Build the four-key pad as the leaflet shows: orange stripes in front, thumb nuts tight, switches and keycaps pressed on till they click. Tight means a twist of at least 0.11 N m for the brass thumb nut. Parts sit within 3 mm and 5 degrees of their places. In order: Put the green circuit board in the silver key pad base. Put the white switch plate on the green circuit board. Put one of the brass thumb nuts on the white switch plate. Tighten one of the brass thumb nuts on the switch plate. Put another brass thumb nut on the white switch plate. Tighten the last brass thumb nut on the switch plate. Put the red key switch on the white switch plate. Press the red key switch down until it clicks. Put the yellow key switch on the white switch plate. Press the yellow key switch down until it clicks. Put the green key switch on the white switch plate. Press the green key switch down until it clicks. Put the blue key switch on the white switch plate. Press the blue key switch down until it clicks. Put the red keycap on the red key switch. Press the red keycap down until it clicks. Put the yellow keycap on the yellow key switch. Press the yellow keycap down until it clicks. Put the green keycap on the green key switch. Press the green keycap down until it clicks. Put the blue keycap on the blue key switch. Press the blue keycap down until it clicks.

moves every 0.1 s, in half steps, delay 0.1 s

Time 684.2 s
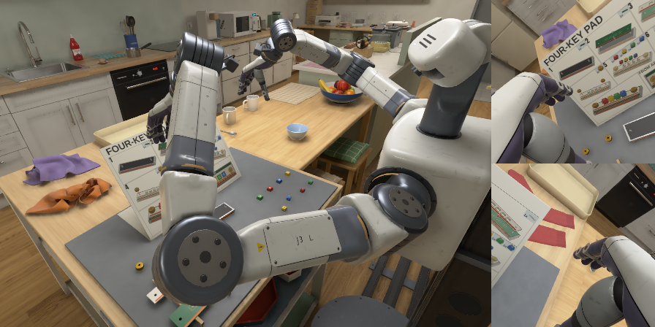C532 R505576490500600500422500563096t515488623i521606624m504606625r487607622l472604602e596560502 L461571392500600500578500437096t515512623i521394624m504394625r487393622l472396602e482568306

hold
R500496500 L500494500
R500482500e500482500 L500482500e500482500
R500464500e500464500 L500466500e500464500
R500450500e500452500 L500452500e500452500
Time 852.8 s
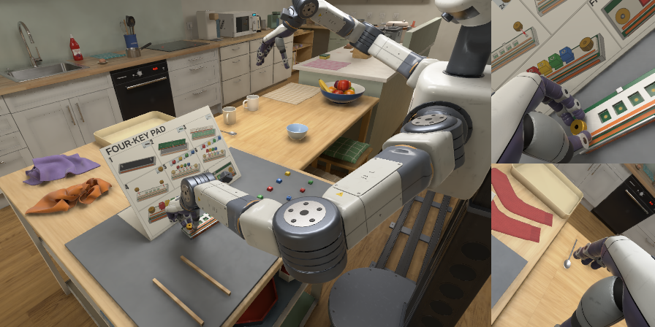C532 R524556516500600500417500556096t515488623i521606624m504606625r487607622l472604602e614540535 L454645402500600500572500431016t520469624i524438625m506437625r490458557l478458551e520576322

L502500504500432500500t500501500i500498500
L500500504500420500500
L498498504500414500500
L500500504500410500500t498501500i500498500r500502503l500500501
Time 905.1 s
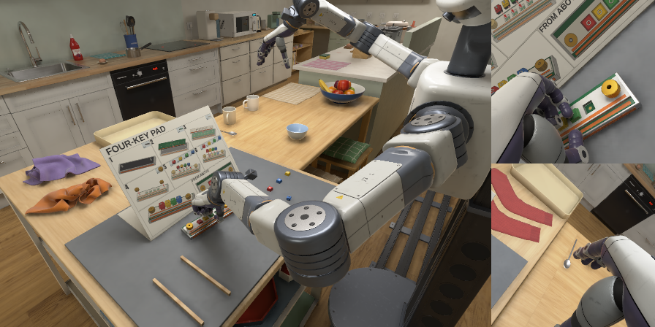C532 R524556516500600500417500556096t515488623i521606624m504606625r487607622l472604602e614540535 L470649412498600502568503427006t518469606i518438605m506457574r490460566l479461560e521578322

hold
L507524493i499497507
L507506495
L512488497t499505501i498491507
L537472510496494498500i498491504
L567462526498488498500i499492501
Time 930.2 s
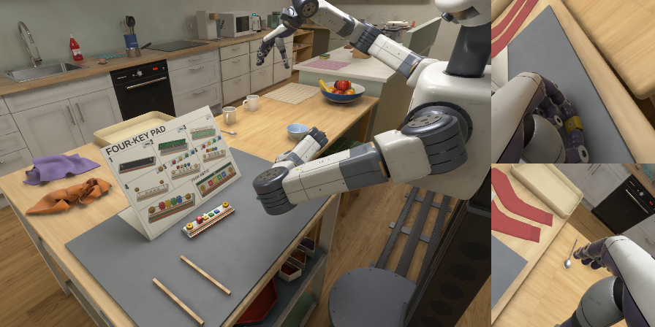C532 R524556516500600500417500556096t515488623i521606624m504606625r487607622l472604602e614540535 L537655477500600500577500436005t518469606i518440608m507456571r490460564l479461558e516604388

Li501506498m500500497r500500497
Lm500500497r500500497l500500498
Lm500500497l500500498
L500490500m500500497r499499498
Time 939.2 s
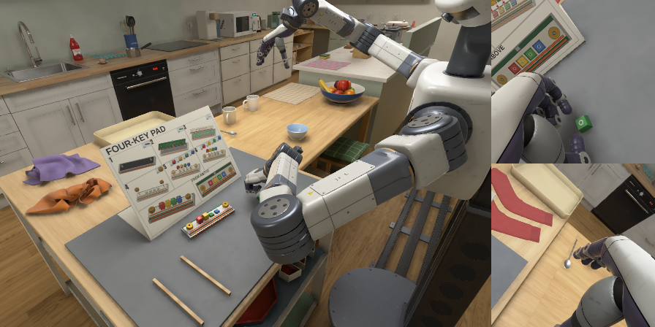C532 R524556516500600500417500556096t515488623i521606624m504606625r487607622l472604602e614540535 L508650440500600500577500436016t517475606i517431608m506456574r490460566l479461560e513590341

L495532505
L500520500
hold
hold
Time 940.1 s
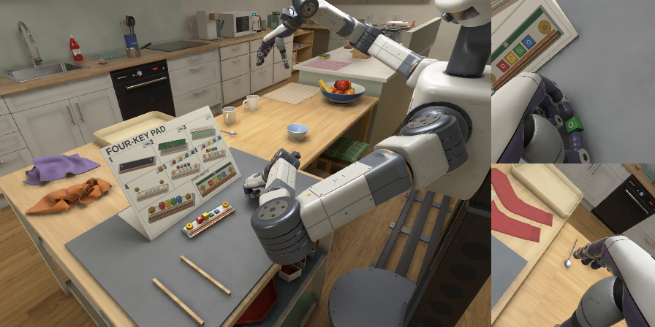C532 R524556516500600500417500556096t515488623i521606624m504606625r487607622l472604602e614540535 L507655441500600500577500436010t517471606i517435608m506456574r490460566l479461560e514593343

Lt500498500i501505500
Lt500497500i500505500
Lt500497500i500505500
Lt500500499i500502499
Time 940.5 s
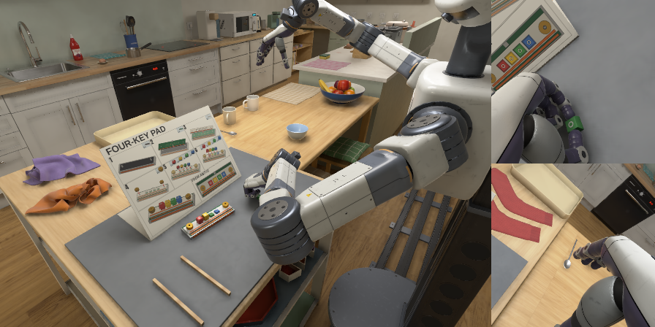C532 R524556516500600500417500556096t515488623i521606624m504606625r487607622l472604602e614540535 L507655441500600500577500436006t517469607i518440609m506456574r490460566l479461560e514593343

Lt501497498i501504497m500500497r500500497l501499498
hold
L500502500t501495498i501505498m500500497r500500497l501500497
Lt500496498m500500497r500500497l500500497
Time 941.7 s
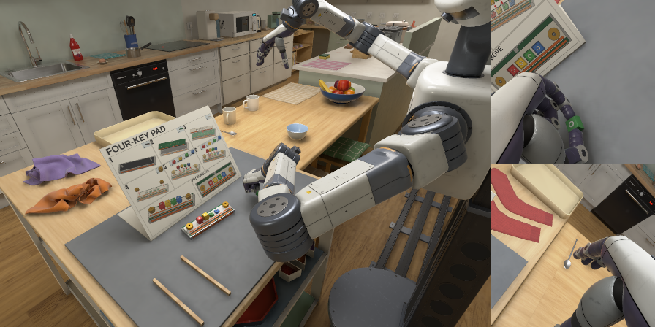C532 R524556516500600500417500556096t515488623i521606624m504606625r487607622l472604602e614540535 L506649440500600500577500436005t518468607i518440609m506456565r491459558l479459553e513590342

L433462456500506500500
L416482446500508500500
L412496443500510500500
L412498443500508500500
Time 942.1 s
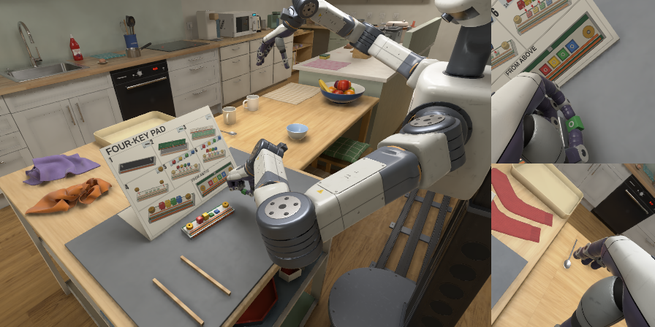C532 R524556516500600500417500556096t515488623i521606624m504606625r487607622l472604602e614540535 L492642431500600500574500432006t518468607i518440609m506455564r490458558l478459552e515583333

L410498443500508500500
L414500446500508500500
L423504451500508500500
L440510461
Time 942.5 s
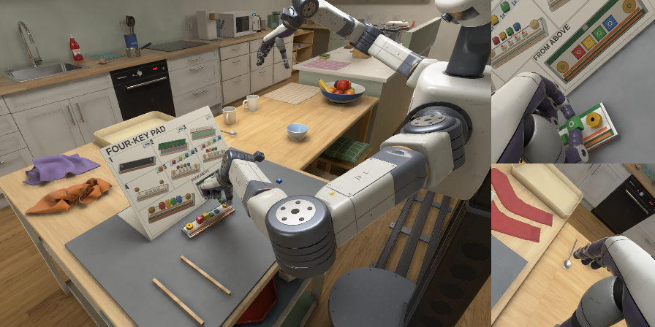C532 R524556516500600500417500556096t515488623i521606624m504606625r487607622l472604602e614540535 L474642420500600500569500428006t518468607i518440609m506455564r490458558l478459552e518579326

L461516475500504500500e500494498
L481518488
hold
L498504498500500502500
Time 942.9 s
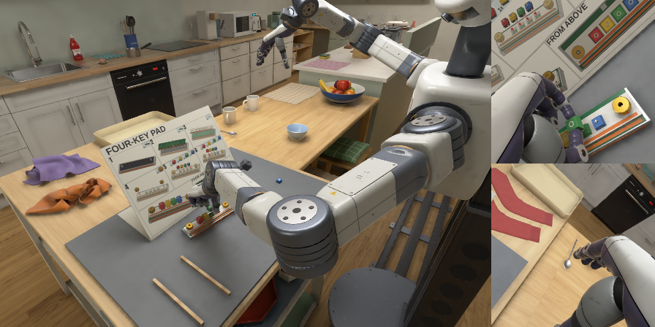C532 R524556516500600500417500556096t515488623i521606624m504606625r487607622l472604602e614540535 L467645416500600500568499426006t518468607i518440609m506455564r490458558l478459552e518578325

L500500500
hold
hold
hold
L502506500
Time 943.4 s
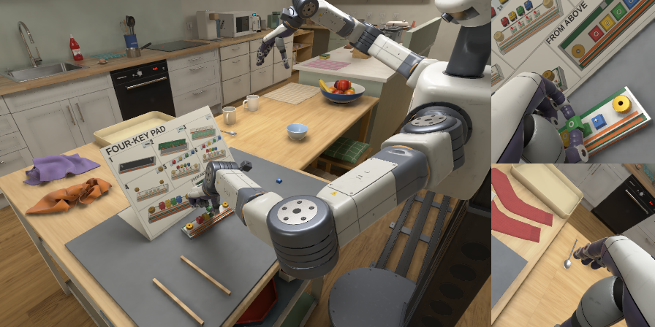C532 R524556516500600500417500556096t515488623i521606624m504606625r487607622l472604602e614540535 L467645416500600500568500426006t518468607i518440609m506455564r490458558l478459552e518578325

L502512498
L502516498
L500514500t499498499i500505498
Lt500499499i500502499
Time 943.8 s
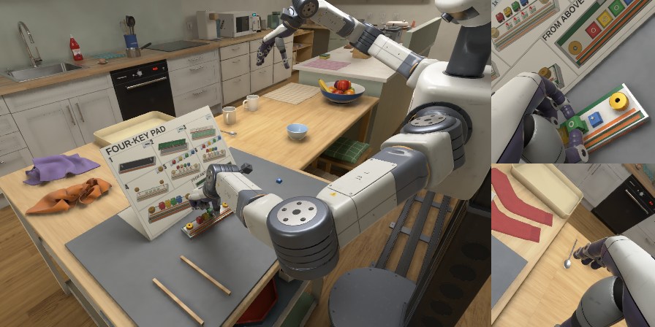C532 R524556516500600500417500556096t515488623i521606624m504606625r487607622l472604602e614540535 L467647415500600500568500426006t518468607i518440609m506455564r490458558l478459552e519578325

Lt500501500i500499500
L500500500t500503500i500496500
Lt500505501i500495500
Lt500504500
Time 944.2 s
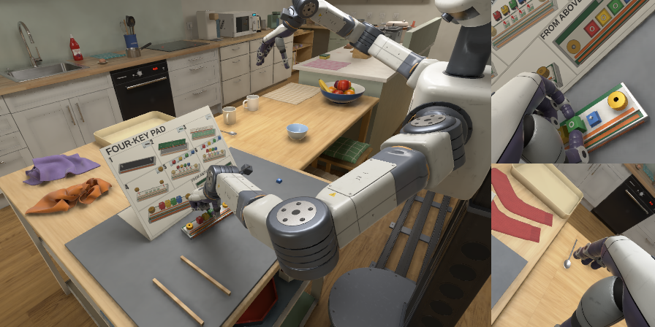C532 R524556516500600500417500556096t515488623i521606624m504606625r487607622l472604602e614540535 L467648415500600500568500426009t518470607i518438609m506455564r490458558l478459552e518579325

Lt500500499m500501504r500500502l500501502
Li500499499m500500506l500500503
Lm500500506r500501506l500502505
Lm500500506l500501503
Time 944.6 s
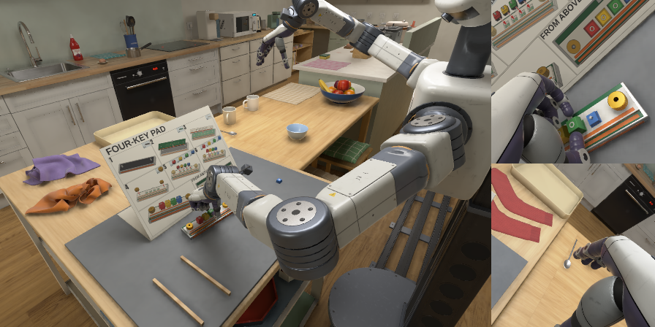C532 R524556516500600500417500556096t515488623i521606624m504606625r487607622l472604602e614540535 L467648415500600500568500426011t518472606i518435608m506456569r490459560l478459555e518579325

L500498500r500501505
L502488498r500500502l501500502
L505478495m500500501r500500502
L511480489
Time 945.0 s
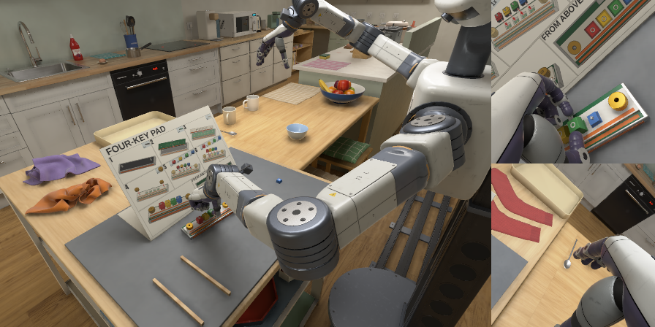C532 R524556516500600500417500556096t515488623i521606624m504606625r487607622l472604602e614540535 L468646415500600500567500426011t518471606i518435608m506456573r490460565l478460558e519579325

L514490485m500500501
L511498491l500501501
hold
hold
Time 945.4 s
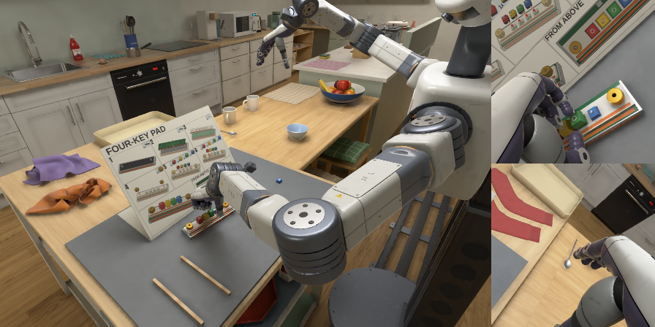C532 R524556516500600500417500556096t515488623i521606624m504606625r487607622l472604602e614540535 L470644413499600500568500426011t518471606i518435608m506456574r490460566l478461559e520577322

hold
hold
L503502494
L505504491
L505508489
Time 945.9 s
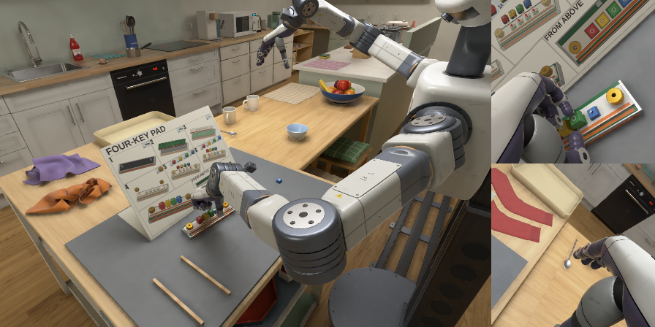C532 R524556516500600500417500556096t515488623i521606624m504606625r487607622l472604602e614540535 L470644413500600500568500426011t518471606i518435608m506456574r490460566l478461560e520577322

L505512493
L503516494
L502520496500500498500
L502526496i499500501
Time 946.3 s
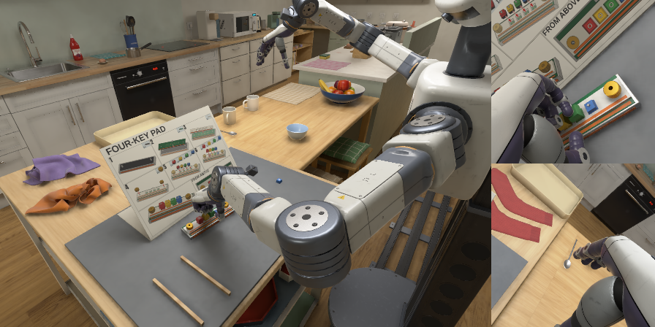C532 R524556516500600500417500556096t515488623i521606624m504606625r487607622l472604602e614540535 L471646411499600500567501426011t518471606i518435607m506456574r490460566l478461560e521577321

L503532494i499500502
L503532494i499500503
Li499500504
L505528493i499499505
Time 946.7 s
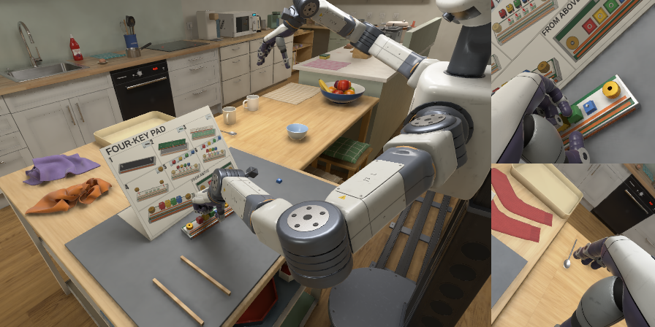C532 R524556516500600500417500556096t515488623i521606624m504606625r487607622l472604602e614540535 L470647412498600502567502426010t518471606i518435605m506456574r490460566l478461560e521578321

hold
Li499498506
hold
Li498497506
L503526492i498497506
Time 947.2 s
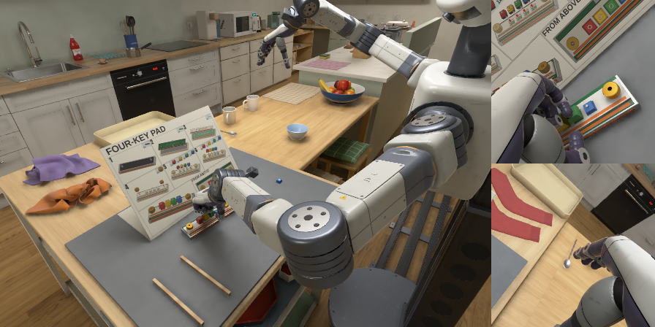C532 R525556516500600500417500556096t515488623i521606624m504606625r487607622l472604602e614540535 L471647412498600502567503426010t518471606i518436606m506456574r490460566l478461560e521578321

L505510495i498497507
L512492499t499504500i497492506
L532482522496498498500i498492505
L555478549498496498500i498492502
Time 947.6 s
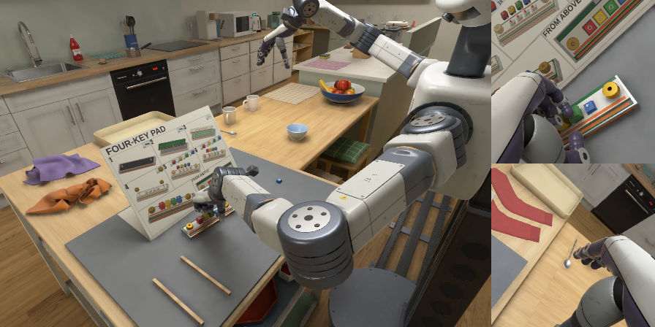C532 R524556516500600500417500556096t515488623i521606624m504606625r487607622l472604602e614540535 L471645411499600501568501426011t518472606i517434610m506456574r490460566l478461560e522577320

L571480569498494500500i500498498
L580490576500494500500i501502496e475512541
L584498578500494500500i501504496
L582500576500494500500
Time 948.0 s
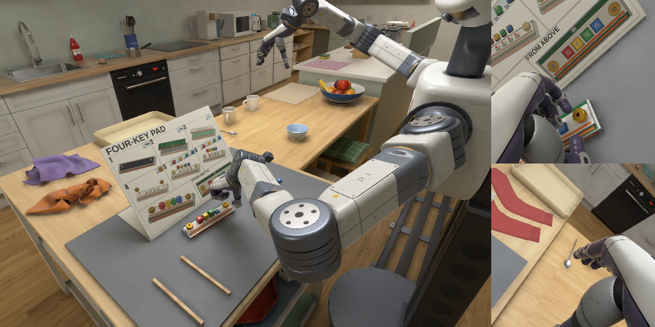C532 R524556516500600500417500556096t515488623i521606624m504606625r487607622l472604602e614540535 L485642423500600500570500429018t517475606i516429610m506456574r490460566l478461560e519579325

L584502576
L582500576500496500500
L584500578500494498500e472530585
L582500576500494498500
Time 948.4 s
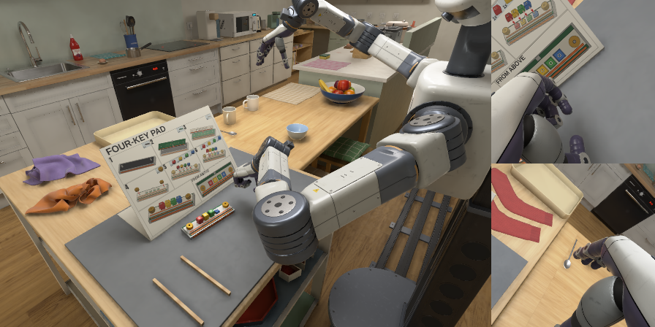C532 R524556516500600500417500556096t515488623i521606624m504606625r487607622l472604602e614540535 L502642439500600500573501431016t517475606i517431608m506456574r490460566l478461560e513585339

L582502576498494500500
L582504574498494500500
L577510569500496500500
L564520558500496500500e504530587
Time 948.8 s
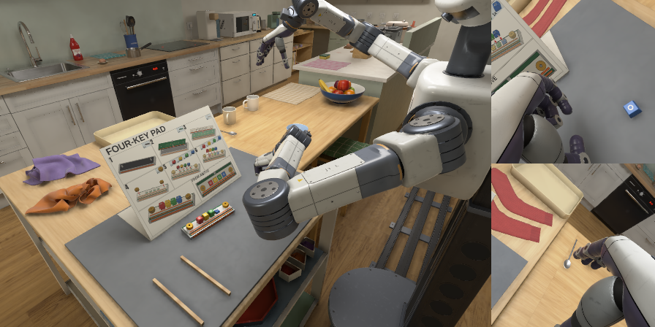C532 R524556516500600500417500556096t515488623i521606624m504606625r487607622l472604602e614540535 L519642454500600500576500435016t517475606i517431608m506456574r490460566l478461560e509592359

L540530537
L516534518
L504524504
hold
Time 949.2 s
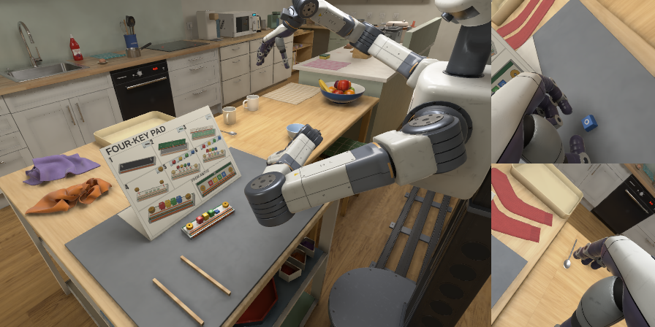C532 R524556516500600500417500556096t515488623i521606624m504606625r487607622l472604602e614540535 L528647463500600500577500436016t517475606i517431608m506456574r490460566l478461560e511598371

hold
hold
L497514508
L492528515
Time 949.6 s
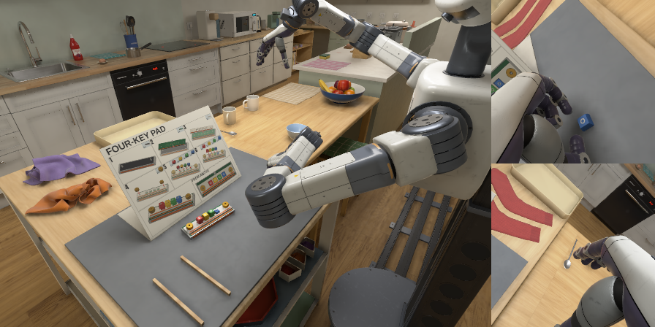C532 R524556516500600500417500556096t515488623i521606624m504606625r487607622l472604602e614540535 L528648463500600500577500436016t517475606i517431608m506456574r490460566l478461560e511599371

L494534513
L497530506
L500520500
hold
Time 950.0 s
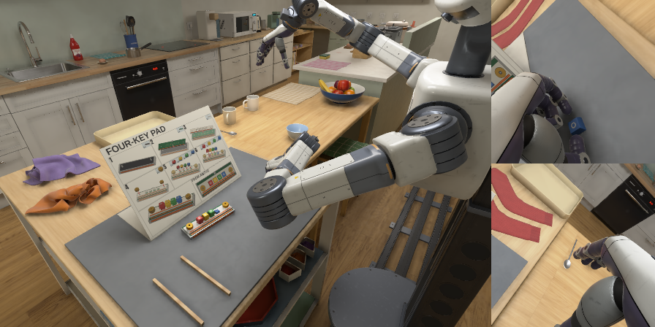C532 R524556516500600500417500556096t515488623i521606624m504606625r487607622l472604602e614540535 L527654465500600500577499436016t517475606i517431608m506456574r490460566l478461560e512601372

hold
Lt501496500i501505500
hold
Li501505500
